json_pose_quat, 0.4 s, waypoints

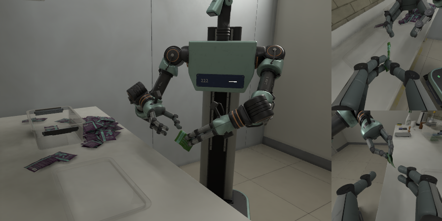R 545 -144 168, 52 74 -42, 82 -57 0, 48, tips 0 -33 146, 12 33 146, -12 33 146. L 607 -57 154, -2 -86 -51, -94 19 -28, 0, tips 0 5 147, 12 -8 149, -12 -9 148. Camera 1432 64 477, -94 -24 -26, -25 97 0
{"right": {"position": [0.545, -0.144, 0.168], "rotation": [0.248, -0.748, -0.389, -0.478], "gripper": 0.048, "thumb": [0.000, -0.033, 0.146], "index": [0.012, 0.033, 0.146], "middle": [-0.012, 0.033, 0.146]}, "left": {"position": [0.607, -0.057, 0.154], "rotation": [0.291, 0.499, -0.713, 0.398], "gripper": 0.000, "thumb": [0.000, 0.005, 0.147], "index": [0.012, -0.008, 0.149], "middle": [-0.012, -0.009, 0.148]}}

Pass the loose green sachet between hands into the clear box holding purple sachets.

{"right": {"position": [0.570, -0.114, 0.157], "rotation": [0.248, -0.748, -0.390, -0.477], "gripper": 0.033, "thumb": [0.000, -0.025, 0.146], "index": [0.012, 0.025, 0.146], "middle": [-0.012, 0.025, 0.146]}, "left": {"position": [0.608, -0.057, 0.154], "thumb": [0.000, -0.002, 0.144], "index": [0.012, 0.002, 0.146], "middle": [-0.012, -0.001, 0.145]}}
